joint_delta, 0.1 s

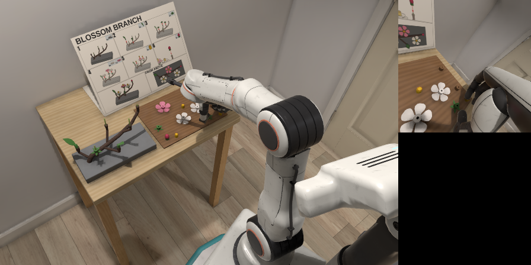R joints 25 7 119 -62 55 80, 474 -321 34, -1 0 -100, 2 -100 0, 17, tips 24 39 155, 24 94 157, 9 62 105, -14 57 94, -31 55 84. Torso joints 346. Base. Camera 44 412 997, 34 -52 -79, -80 -59 4

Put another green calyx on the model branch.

R499509496498496507499t500500500i500500500m500500500r500501499l501500499 B500500500
